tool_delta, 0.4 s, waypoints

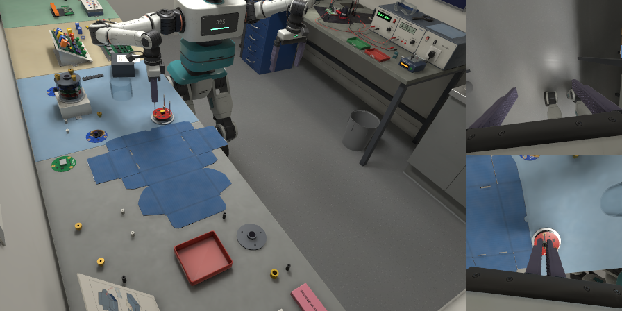R -241 828 1209, 1 100 0, -26 0 97, 9. L 318 713 1395, 0 100 0, -86 0 -50, 128. Base. Camera 948, 8 68 73, 99 -11 0

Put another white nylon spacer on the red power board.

R501500521500500500491 L500500500 B500500500
